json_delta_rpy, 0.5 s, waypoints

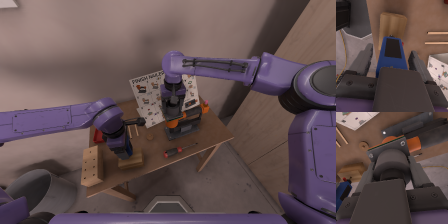R 501 -19 222, 0 0 -100, 20 -98 0, 65. L 338 174 164, -1 0 -100, 98 17 -1, 76. Base. Head 0 49. Camera 128 0 623, 66 0 -76, 0 -100 0

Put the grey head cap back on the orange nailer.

{"right": {"position": {"x": 0.1, "y": 0.0, "z": -1.1}, "grip": 0.59}, "left": {"position": {"x": -0.1, "y": 0.4, "z": -1.9}, "rotation": {"roll": -0.1, "pitch": -0.2, "yaw": 0.0}}}
